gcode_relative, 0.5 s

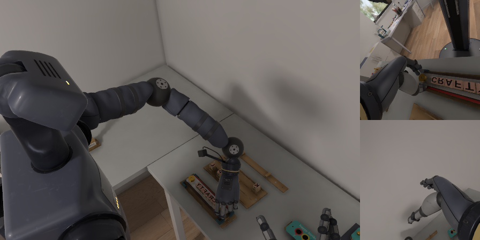R 417 -276 1305, 50 87 3, 85 -50 20, 96, tips 15 -12 123, 21 106 124, 4 106 125, -13 107 122, -28 104 102. L 444 55 866, -4 -4 -100, 67 74 -5, 32, tips 14 -23 124, 24 -70 125, 6 -70 125, -10 -41 65, -21 -39 60. Camera 145 -516 1878, 24 70 -67, 90 -42 -12

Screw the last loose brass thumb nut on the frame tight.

T1 G91 G1 X-0.2 Y-0.3 Z0.0
T2 G91 G1 X0.6 Y-0.4 Z-0.7 A0.2 B0.1 C0.7 S31.6
T2 M100 (ring) 0.0 1.0 0.8
